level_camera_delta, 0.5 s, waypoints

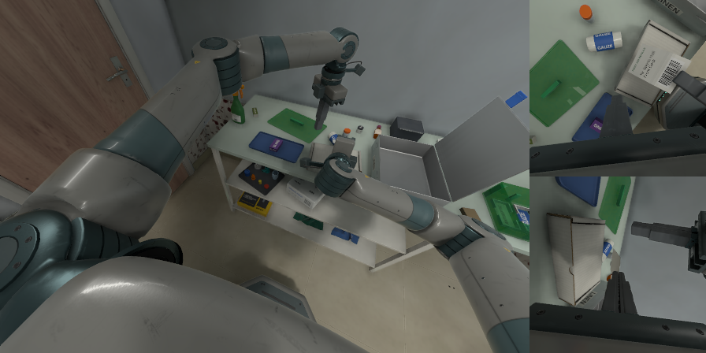R 271 414 470, 43 34 84, 10 -94 33, 0. L 207 414 580, 0 100 0, 30 0 -95, 0. Base. Camera 1268, 0 78 62, 100 0 0

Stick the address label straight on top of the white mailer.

R499517498500500500499 L528511490500499500500 B500500500
